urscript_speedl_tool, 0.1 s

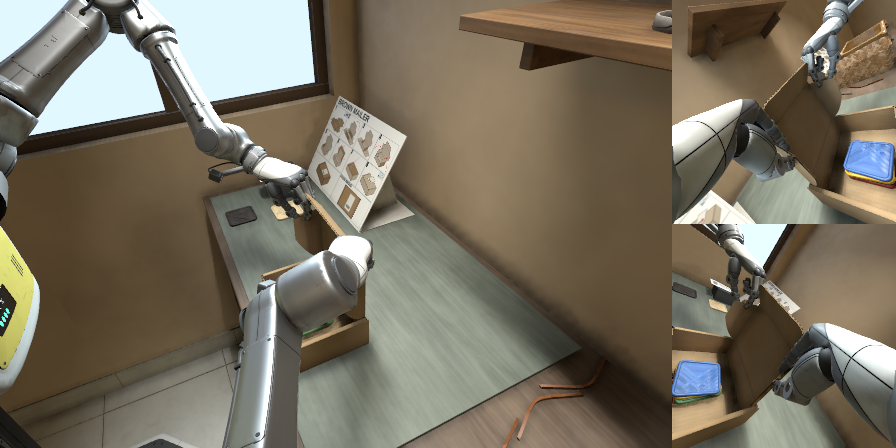R -4 482 507, 11 93 34, 27 -36 89, 5, tips 16 36 134, 17 67 136, 7 47 74, -11 44 66. L -103 482 719, 34 93 -16, -85 38 37, 1, tips 16 -37 133, 18 -61 134, 7 -47 74, -11 -44 65. Base. Camera 690, -3 58 82, 100 6 0

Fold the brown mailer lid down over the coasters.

speedl(in_tool([-0.024, -0.006, -0.002, -0.01, 0.20, -0.54]), a=5) # right
rq_move(244) # right
set_thumb([0.000, 0.000, 0.000]) # right
set_index([0.000, 0.000, 0.000]) # right
set_middle([0.000, 0.000, 0.000]) # right
set_ring([0.000, 0.000, 0.000]) # right
speedl(in_tool([-0.011, 0.000, -0.001, 0.00, 0.20, 0.51]), a=5) # left
rq_move(255) # left
set_thumb([-0.001, 0.023, 0.006]) # left
set_index([-0.003, -0.021, 0.011]) # left
set_middle([0.000, 0.000, 0.000]) # left
set_ring([0.000, 0.000, 0.000]) # left
set_base([0.000, 0.001, 0.01])
